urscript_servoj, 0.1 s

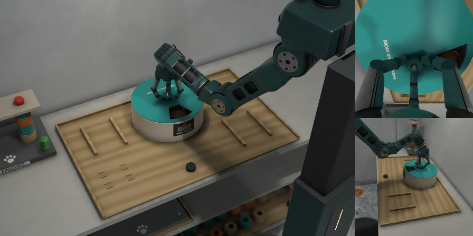R joints -11 32 79 -32 -85 -130, 593 39 130, 1 -1 -100, -73 69 -1, 39, tips 0 -26 152, 24 14 152, -26 15 152. Torso joints 718. Base. Camera -566 960 1333, 57 -48 -67, -64 -77 0
servoj([-0.1903, 0.5541, 1.3750, -0.5584, -1.4756, -2.2707])
rq_move(188)
set_thumb([0.000, -0.026, 0.152])
set_index([0.024, 0.014, 0.152])
set_middle([-0.026, 0.015, 0.152])
set_torso([0.718])
set_base([0.000, 0.000, 0.0000])

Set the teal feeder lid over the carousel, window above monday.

servoj([-0.1906, 0.5580, 1.4055, -0.5573, -1.5047, -2.2886])
rq_move(177)
set_thumb([0.000, -0.030, 0.151])
set_index([0.027, 0.016, 0.151])
set_middle([-0.028, 0.017, 0.151])
set_base([0.000, 0.000, -0.0006])
